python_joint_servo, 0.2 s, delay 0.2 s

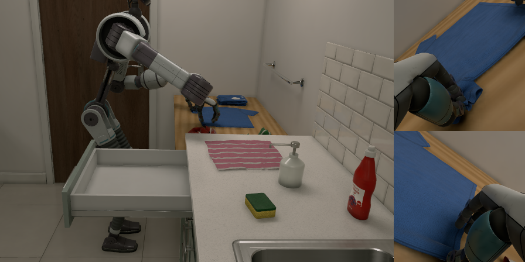R joints 83 34 -101 127 18 -90 99, 520 12 842, 4 0 -100, 100 1 4, 45, tips 21 25 153, 30 91 154, 6 91 154. L joints -5 34 7 135 31 -70 8, 440 308 823, 0 0 -100, -98 21 0, 0, tips 22 -59 150, 28 -74 156, 6 -58 149. Torso joints 507. Base. Camera 317 -2087 1503, 6 94 -33, 100 -5 5
right.servo_j([1.446, 0.585, -1.757, 2.211, 0.317, -1.565, 1.727])
right.gripper.move(0.045)
right.move_thumb(0.021, 0.025, 0.153)
right.move_index(0.030, 0.091, 0.154)
right.move_middle(0.006, 0.091, 0.154)
left.servo_j([-0.087, 0.593, 0.117, 2.361, 0.533, -1.224, 0.139])
left.gripper.move(0.000)
left.move_thumb(0.022, -0.059, 0.150)
left.move_index(0.028, -0.074, 0.156)
left.move_middle(0.006, -0.058, 0.149)
torso.move(0.507)
base.move(0.000, 0.000, 0.000)

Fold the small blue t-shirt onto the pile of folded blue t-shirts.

right.servo_j([1.439, 0.585, -1.758, 2.224, 0.310, -1.578, 1.731])
right.move_index(0.030, 0.090, 0.154)
right.move_middle(0.006, 0.090, 0.154)
left.servo_j([-0.085, 0.593, 0.115, 2.358, 0.531, -1.226, 0.138])
left.move_thumb(0.026, -0.086, 0.136)
left.move_index(0.029, -0.044, 0.143)
left.move_middle(0.007, -0.056, 0.148)
